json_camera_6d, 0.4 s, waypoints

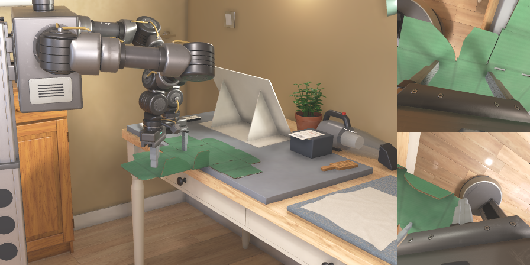R -147 103 1888, -1 95 30, -27 29 -92, 0. L -105 67 2143, -1 96 29, 83 -15 53, 109. Base. Camera 733, 1 -96 -29
{"right": {"position": [-0.147, 0.103, 1.888], "rotation": [0.963, 0.088, -0.256, -0.271, 0.285, -0.919], "gripper": 0.000}, "left": {"position": [-0.105, 0.067, 2.143], "rotation": [-0.552, -0.250, 0.795, 0.833, -0.150, 0.532], "gripper": 0.109}, "base": [0.000, 0.000, 0.000]}

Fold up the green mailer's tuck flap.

{"right": {"position": [-0.210, 0.116, 1.914], "rotation": [0.604, 0.239, -0.760, -0.797, 0.171, -0.580], "gripper": 0.000}, "left": {"position": [-0.106, 0.075, 2.146], "rotation": [-0.550, -0.251, 0.797, 0.834, -0.108, 0.541], "gripper": 0.110}, "base": [0.000, 0.000, -0.001]}
